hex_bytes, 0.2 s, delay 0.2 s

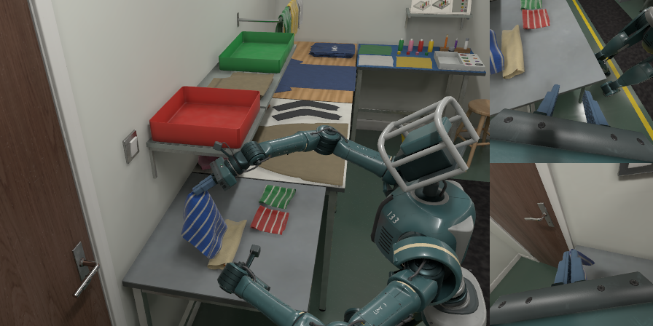R -169 788 1174, -84 48 -25, -28 0 96, 3. L 16 963 941, 32 73 60, 74 20 -64, 45. Base. Camera 1095, -1 51 86, 100 3 0

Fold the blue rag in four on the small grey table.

7D475B66E7FF6BF80BFC881580682586B8F974F908800800800
